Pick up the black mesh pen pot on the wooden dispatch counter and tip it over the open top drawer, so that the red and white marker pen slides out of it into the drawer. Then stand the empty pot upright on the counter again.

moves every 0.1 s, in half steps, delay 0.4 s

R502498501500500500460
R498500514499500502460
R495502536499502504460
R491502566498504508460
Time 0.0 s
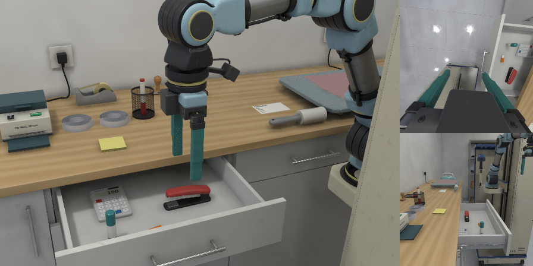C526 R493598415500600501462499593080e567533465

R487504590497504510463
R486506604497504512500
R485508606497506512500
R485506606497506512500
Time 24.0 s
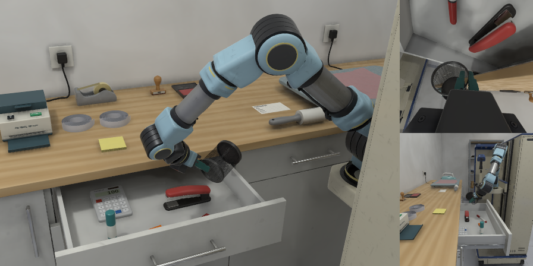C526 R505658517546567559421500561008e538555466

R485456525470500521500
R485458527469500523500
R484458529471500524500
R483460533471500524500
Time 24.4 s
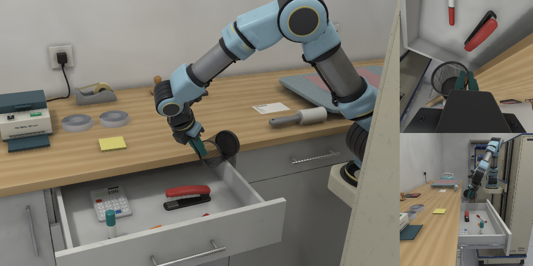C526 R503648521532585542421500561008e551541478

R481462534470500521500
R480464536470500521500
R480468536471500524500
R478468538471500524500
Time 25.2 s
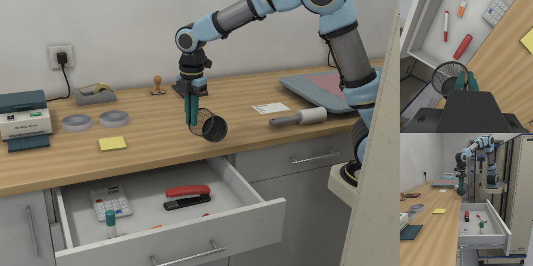C526 R494632535499600499421500562008e568531499

R476480545469500523500
R475484547469500523500
R475488549471500524500
R474492551471500524500e481538567
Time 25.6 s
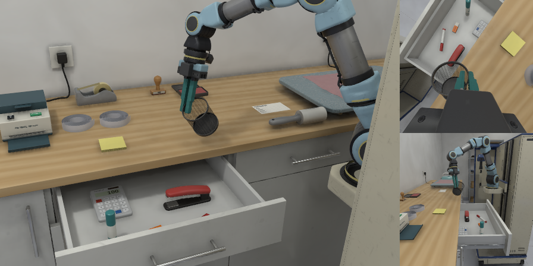C526 R489627545482596477421500562008e569532509

R474498551469500523500e478546571
R474506553469500523500
R474514553471500524500
R475530549474500520500
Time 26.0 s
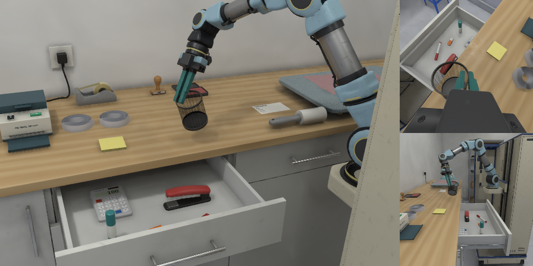C526 R484624555466583457421500562008e567538523

R478544544479500515500
R486546529487502509500
R494540517
R497528505
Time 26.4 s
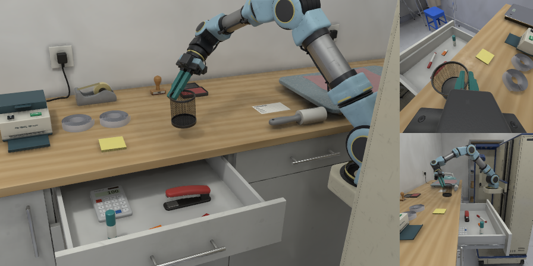C526 R478627567453565440421500561008e563549540

R499520502
R502510501
R502504501
hold
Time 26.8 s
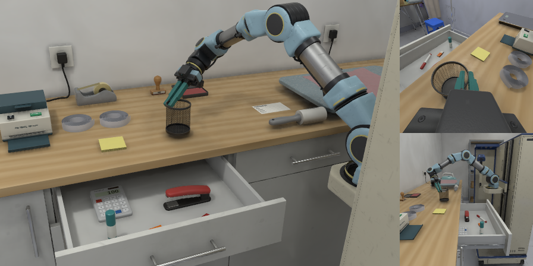C526 R475637573450557435421500562008e560561551

R502504499
hold
hold
R502502499
R502500499499500502517
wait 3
